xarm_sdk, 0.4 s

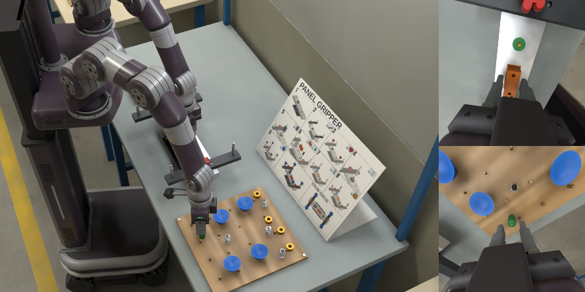R 360 -484 62, 0 0 -100, -10 -100 0, 33. L 336 -147 93, 0 0 -100, -94 -35 0, 37. Base. Camera 321 -1416 1448, 7 66 -74, 100 -10 0
right.set_servo_cartesian([360.5, -483.6, 62.1, -180.0, -0.1, -5.6])
right.set_gripper_position(298)
left.set_servo_cartesian([336.1, -147.1, 93.2, 179.8, -0.1, -69.8])
left.set_gripper_position(335)
base.move(0.0, 0.0, 0.0)

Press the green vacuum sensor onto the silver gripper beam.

right.set_servo_cartesian([360.5, -483.4, 53.9, -180.0, -0.1, -5.6])
left.set_servo_cartesian([336.6, -146.0, 106.1, 179.9, 0.0, -69.8])
